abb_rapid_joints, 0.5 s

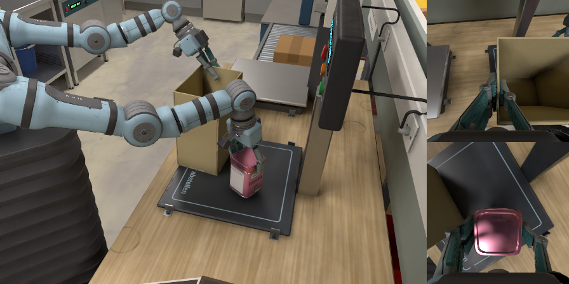R joints 60 11 43 10 -91 -19, 589 -292 128, 21 4 -98, 21 -98 0, 80. L joints 71 -11 38 23 -79 -40, 644 -2 256, 39 -51 -77, -79 -62 1, 3. Torso joints 480. Camera 113 -927 775, 40 70 -60, 87 -49 1
T_ROB_R: MoveAbsJ [59.6,10.6,42.8,9.6,-90.8,-19.4], vmax, fine, tool0;
T_ROB_R: g_MoveTo 80.0;
T_ROB_L: MoveAbsJ [70.8,-11.2,38.0,22.7,-78.7,-40.4], vmax, fine, tool0;
T_ROB_L: g_MoveTo 3.3;
Set_torso [480.4];

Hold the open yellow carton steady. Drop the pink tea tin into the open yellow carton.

T_ROB_R: MoveAbsJ [60.3,10.6,45.9,9.6,-94.4,-19.2], vmax, fine, tool0;
T_ROB_R: g_MoveTo 70.5;
T_ROB_L: MoveAbsJ [70.7,-11.2,38.3,22.6,-78.9,-40.3], vmax, fine, tool0;
T_ROB_L: g_MoveTo 0.2;
